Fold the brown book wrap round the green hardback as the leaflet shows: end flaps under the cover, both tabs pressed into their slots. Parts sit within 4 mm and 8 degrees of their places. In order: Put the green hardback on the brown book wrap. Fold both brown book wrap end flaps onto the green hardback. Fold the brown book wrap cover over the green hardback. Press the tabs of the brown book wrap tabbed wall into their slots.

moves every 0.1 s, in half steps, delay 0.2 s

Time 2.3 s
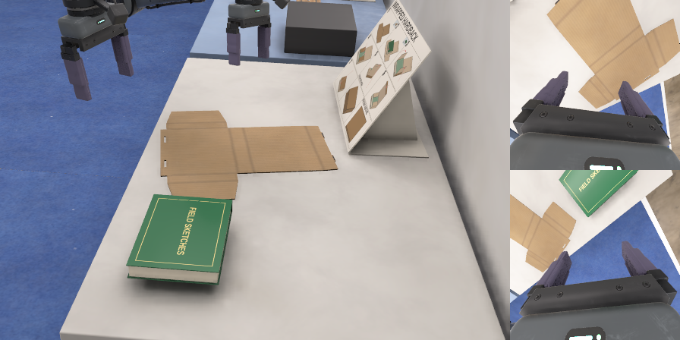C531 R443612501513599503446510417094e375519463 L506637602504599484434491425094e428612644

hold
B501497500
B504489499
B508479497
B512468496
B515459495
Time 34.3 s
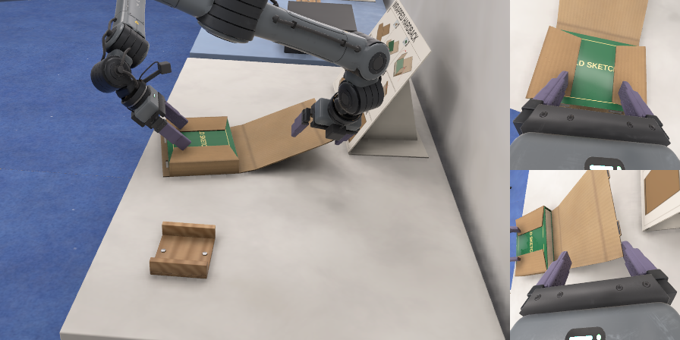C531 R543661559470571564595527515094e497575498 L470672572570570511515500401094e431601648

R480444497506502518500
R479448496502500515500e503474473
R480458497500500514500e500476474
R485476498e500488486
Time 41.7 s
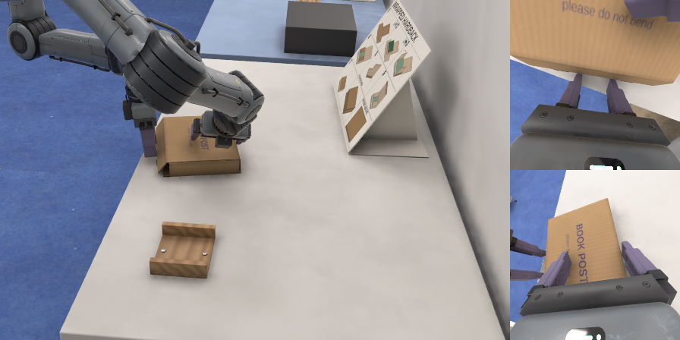C531 R488672571480564574598515514094e475588460 L451681568507600501515500401047e375633617

R488504497 L520498503500500500500
R482506498 L522498507
R479506499 L525498506
hold
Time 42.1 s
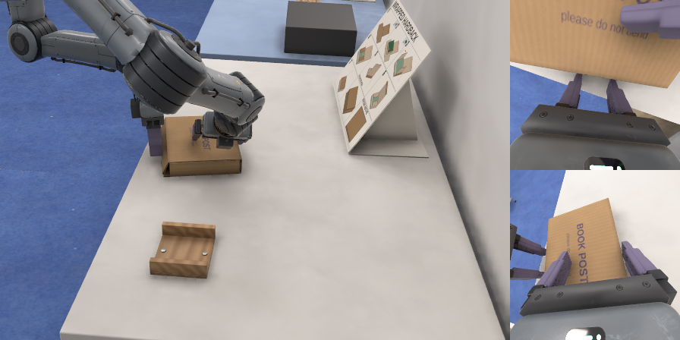C531 R488672571481563575598513514094e474588460 L453680568504600501514500401047e376633614

L518502504
R473504497
hold
R475504499 L516500505
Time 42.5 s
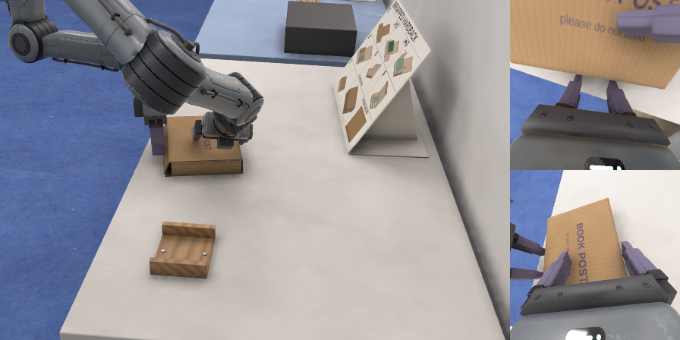C531 R489672571482564575598512513094e474588460 L454680569503600500514500401047e377632613

R479504499
R487502499497498508500 L513500506500498496500
R493500500 L510500506500500496500
R498500499 L508500505
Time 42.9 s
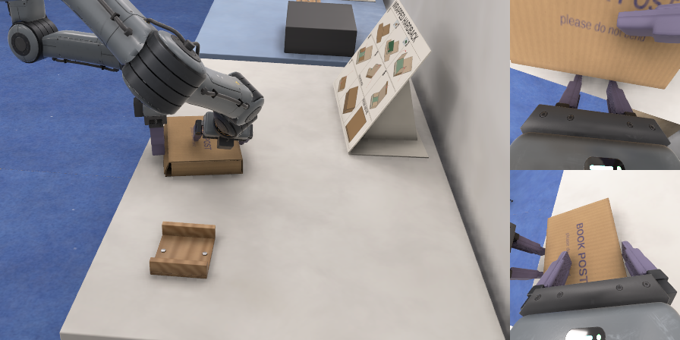C531 R489672571482564575598513513094e474588460 L454680569503600500514500401047e377632613

R502500501 L501504503501500494500
R502500501500500504500 L493506500501500494500
L486508500500500493500
L484508499500500493500
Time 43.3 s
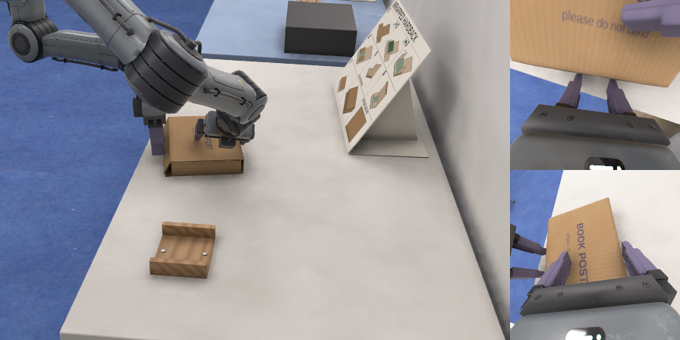C531 R490672571481564574598515513094e475588461 L453680569505600501513500401047e376633615

L491506499
hold
L509498501500500500500
R496502500 L515496502501500503500
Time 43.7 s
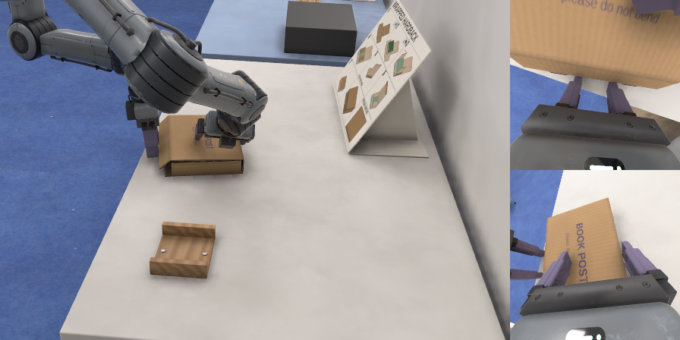C531 R490672571480564575598515513094e475588461 L451682569508600501513500401047e374633619

R494504499 L522492502501500503500
R489504498 L527490503499500502500
R485506498 L527488503
R482510498 L525488501
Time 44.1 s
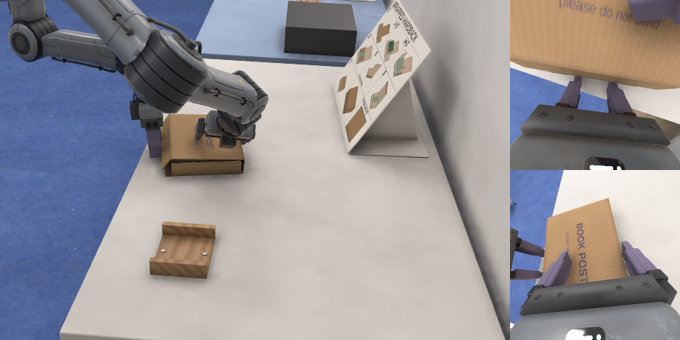C531 R490671571480563575598516512094e475588460 L454682569505600501513500401047e376633615

R479510499 L524488503499498497500
R478510498 L521490501
L513490501
hold
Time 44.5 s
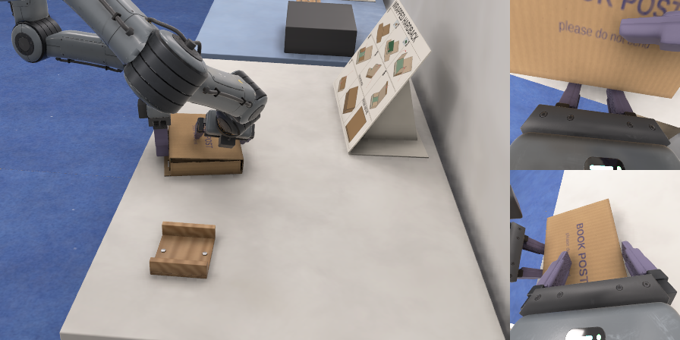C531 R490671571481563575598516512094e475588460 L457681570504600501513500401047e379632613

L512490500
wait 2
R483512497 L509492501
L507492500
R485512498 L504494500499500497500
R487514499 L502494501
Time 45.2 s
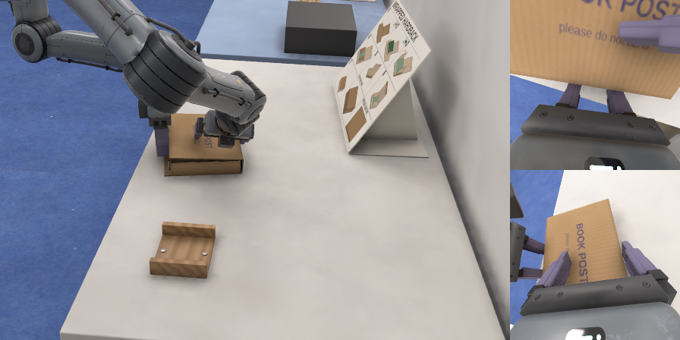C531 R490671571481563575598516512094e475588460 L457681570504600501513500401047e378632614

L500494500
R489514498497500501500 L497496501
hold
R489510498499498502500
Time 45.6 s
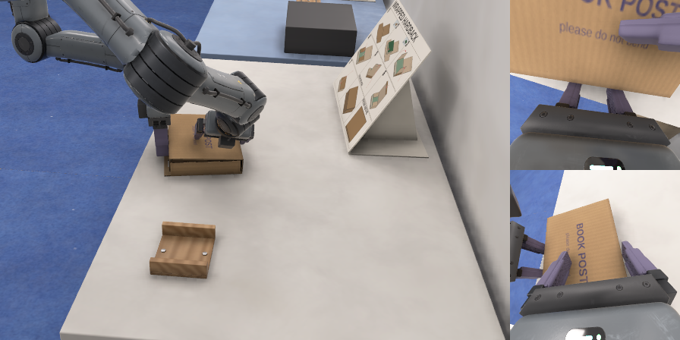C531 R490672571481563575598515512094e474588460 L457681570504600501512500401047e378632614

L500502500
R489514498 L500504500
hold
hold
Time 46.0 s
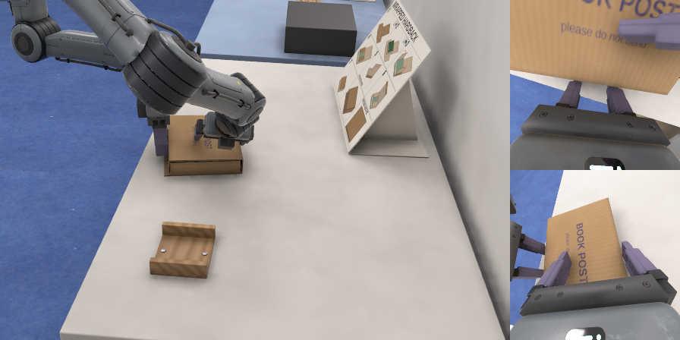C531 R489672571481563575598515512094e474589460 L456681570505600501512500401047e378632614

hold
R488510497 L502496501
R487508499 L506494501
R483508497 L509492501
R482508496 L511494502
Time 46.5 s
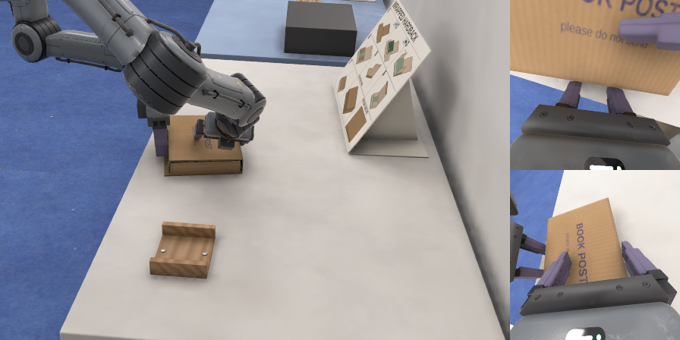C531 R489672571481563575598516512094e474589460 L456681570504600501512500401047e378632614

R483510497
R485514498 L509500501
R485516498 L507502500
R485520498 L506504501
hold
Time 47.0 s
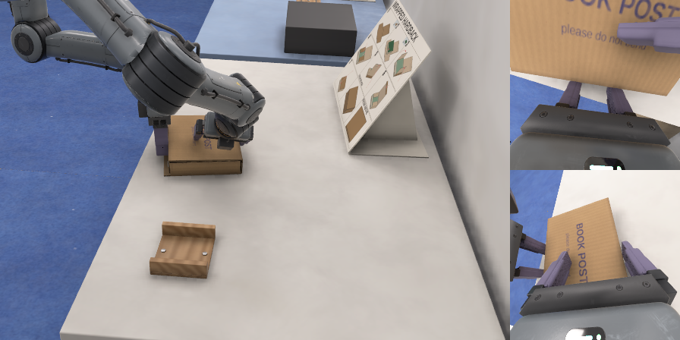C531 R489672571481563576598515512094e474588460 L457681570504600501512500401047e378632613

L506504501
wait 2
R487518499 L504504500
R487516499 L502502501
R489512498 L500502500
R489510498 L497500501
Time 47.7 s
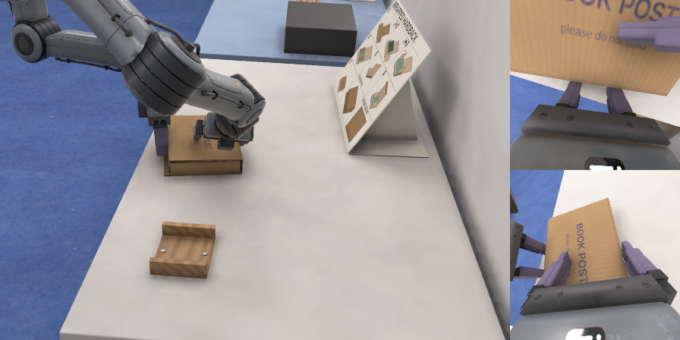C531 R489672571481562576598516512094e474589460 L457681570504600500512500401046e378632614

R491508499
L496500500
R491506499
hold
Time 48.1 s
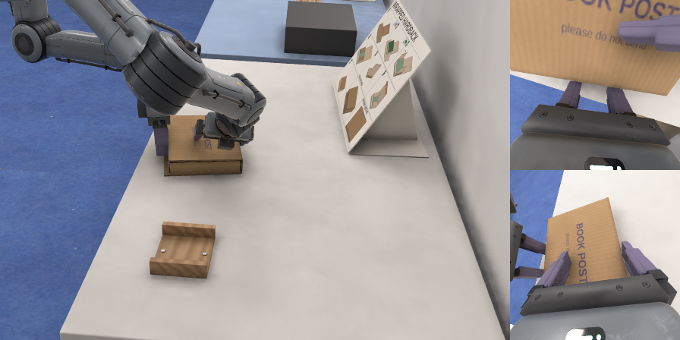C531 R489672571481563575598516512094e475589460 L457681570505600501512500401047e378633614

R491510499
R491514499 L499504502
L499504502
hold
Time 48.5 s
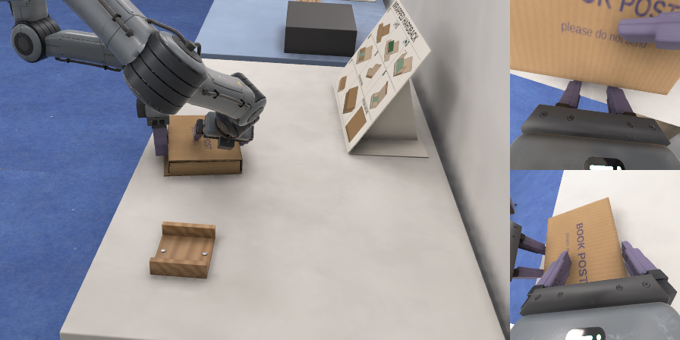C531 R489672571480563575598516512094e474589460 L456681570505600501512500401047e378632614

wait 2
R492512497 L497500501
R492510497
R492508497498500499500
L496500500
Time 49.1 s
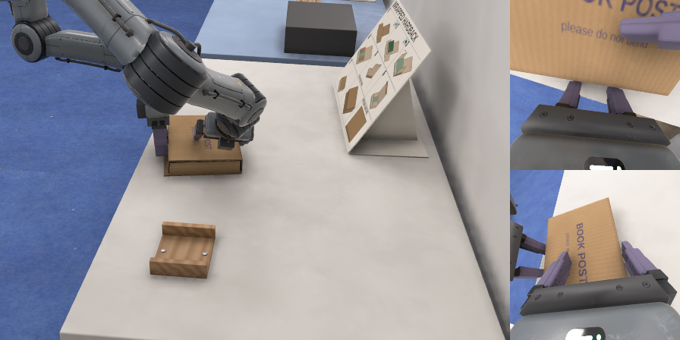C531 R489672571480563575598516512094e474589460 L456681570505600501512500401047e377633615

R492506497 L496500500500502500500
hold
R494506499498500499500
hold
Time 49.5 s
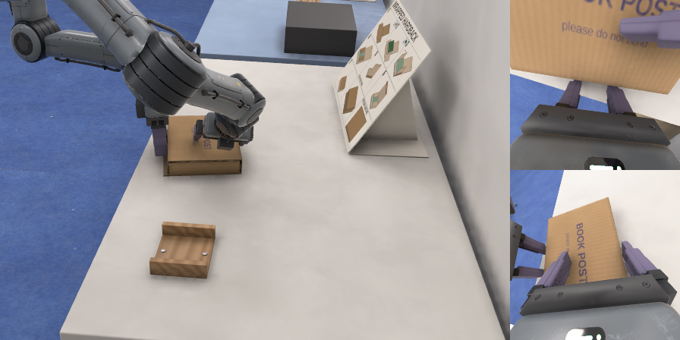C531 R489673571481563575598516512094e474589460 L456681570505600501512500401047e377633614

R494510499 L498502499
R494512499
R494514499
L499502502
hold
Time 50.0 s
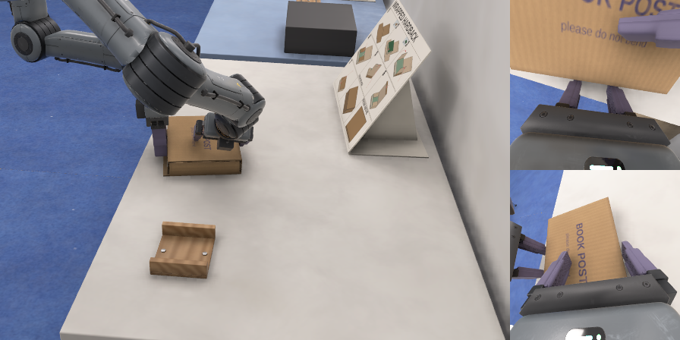C531 R489673571481563576598516512094e474589460 L456681570505600501512500401047e377633615

hold
hold
R504498498 L489492498499500497500
R511486497 L478482501501500494509
R515470491 L472470511502500485500
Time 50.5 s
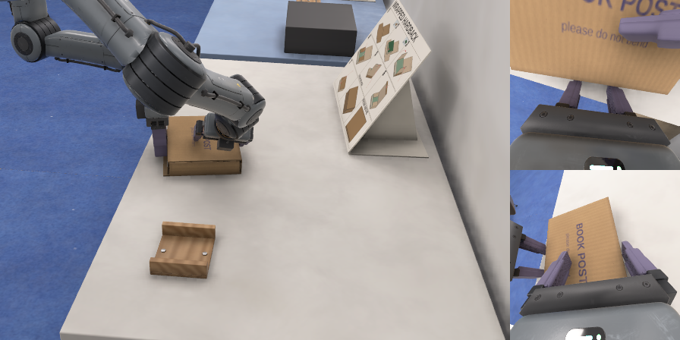C531 R489673571480563575598516512094e474589460 L456681570505600500512500401047e376633615

R513462480 L478460524503500473518
R507458474498500496500 L481454535504500467500
R501458468494500494500 L482452541505500465523
R497458460491500492500 L487452544503500464500
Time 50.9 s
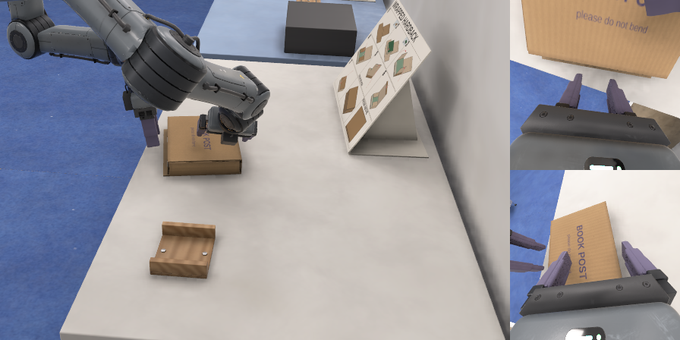C531 R491666567481564575598515512094e474583456 L450673573521598502512500401048e372633632

R493456455487498490500 L490454546503500464503
R492456453487498487500 L491456549503500464500
R492456453485498486500 L493458552503500464503e609414605
R488460455485498486500 L495460549504500467500e600418570
